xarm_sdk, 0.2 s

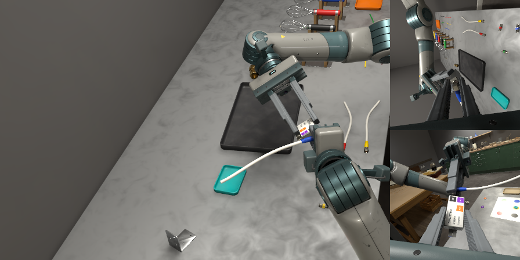R 589 212 253, -69 67 -28, 72 56 -42, 39. L 547 266 275, 43 -83 -37, -15 34 -93, 19. Camera 306 1067 1011, 43 -64 -64, -88 -45 -15
right.set_servo_cartesian([589.4, 211.7, 252.7, -124.1, -59.8, 76.2])
right.set_gripper_position(260)
left.set_servo_cartesian([547.3, 265.7, 274.6, -111.7, 1.4, -153.2])
left.set_gripper_position(124)

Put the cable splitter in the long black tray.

right.set_servo_cartesian([589.1, 211.9, 253.1, -124.1, -59.8, 76.2])
right.set_gripper_position(196)
left.set_servo_cartesian([547.4, 265.5, 274.4, -113.9, -24.3, -142.3])
